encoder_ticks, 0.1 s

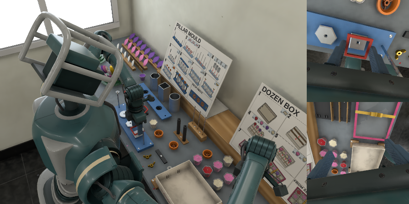R joints 137 74 -127 108 -76 95 -79, 395 -387 232, 0 0 -100, -94 -34 0, 110. L joints 99 46 -117 136 -100 72 -91, 297 158 62, 0 0 -100, -1 -100 0, 50. Torso joints 366. Base. Camera -45 -651 992, 35 66 -66, 88 -48 -1
3610,2887,607,3276,1184,3130,1146,110,3177,2575,719,3592,909,2863,1015,50,366,0,0,2048

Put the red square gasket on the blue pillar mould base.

3610,2888,607,3276,1184,3131,1146,110,3173,2577,717,3590,905,2859,1016,40,366,0,0,2048
